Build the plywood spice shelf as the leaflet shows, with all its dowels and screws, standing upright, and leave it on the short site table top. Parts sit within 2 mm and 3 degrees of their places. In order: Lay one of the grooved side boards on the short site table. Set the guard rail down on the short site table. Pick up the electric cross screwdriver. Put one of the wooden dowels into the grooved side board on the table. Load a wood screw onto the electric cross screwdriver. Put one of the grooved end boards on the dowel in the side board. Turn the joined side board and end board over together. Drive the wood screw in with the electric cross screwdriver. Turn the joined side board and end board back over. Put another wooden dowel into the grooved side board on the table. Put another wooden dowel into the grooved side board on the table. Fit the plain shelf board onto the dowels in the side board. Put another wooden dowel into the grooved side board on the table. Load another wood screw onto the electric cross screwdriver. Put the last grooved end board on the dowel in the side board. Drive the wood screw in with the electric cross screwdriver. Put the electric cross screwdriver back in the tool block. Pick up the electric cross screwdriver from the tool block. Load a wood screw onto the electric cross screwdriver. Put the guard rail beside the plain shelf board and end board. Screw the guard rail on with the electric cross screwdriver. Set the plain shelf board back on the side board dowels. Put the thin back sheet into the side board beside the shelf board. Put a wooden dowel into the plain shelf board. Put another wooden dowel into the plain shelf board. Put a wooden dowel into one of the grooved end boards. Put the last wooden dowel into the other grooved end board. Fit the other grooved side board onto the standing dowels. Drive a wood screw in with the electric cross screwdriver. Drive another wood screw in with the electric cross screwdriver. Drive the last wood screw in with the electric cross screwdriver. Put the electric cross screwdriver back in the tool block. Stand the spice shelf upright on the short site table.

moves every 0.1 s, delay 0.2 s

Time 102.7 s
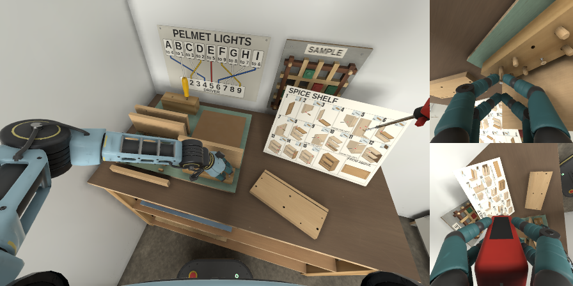C552 R600544307500588547436536432030t519478630i519524630m481526630r481475630e627547231 L509644334547584527451500587003t519509631i519490632m481494630r481506630e417566299 E500552

Ri502448458m502446453r502553451
Ri502448458m502446453r502553451
Ri502448458m502446453r502553451 L499498499
Ri502448458m502446453r502553451
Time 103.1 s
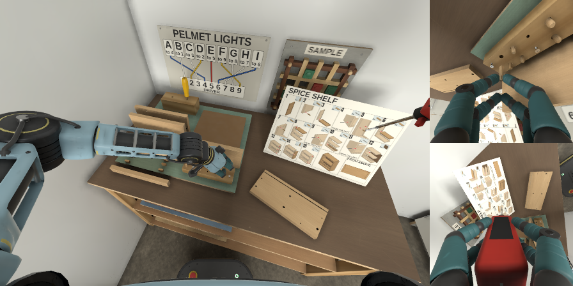C552 R600544307500588547436536432030t519478630i519524630m481526630r481475630e627547231 L509638334547584527451500587004t519509631i519490632m481494630r481507630e415562299 E500552

Ri502448458m502446453r502553451
Ri502448458m502446453r502553451
Ri502448458m502446453r502553451 B499499500
Ri502448458m502446453r502553451 B496494502
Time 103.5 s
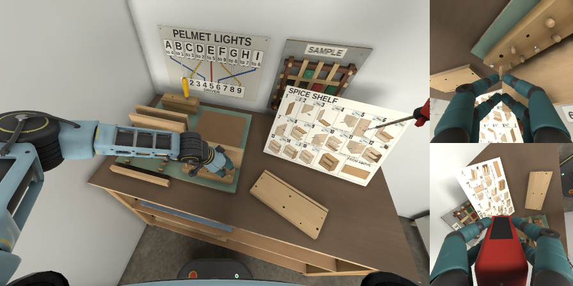C552 R600544307500588547436536432030t519478630i519524630m481526630r481475630e627547231 L509637334547584527451500587004t519509631i519490632m481494630r481507630e415562299 E500552

Ri502448458m502446453r502553451 B490487504
Ri502448458m502446453r502553451 B485479506
Ri502448458m502446453r502553451 B480472507
Ri502448458m502446453r502553451 B475465509
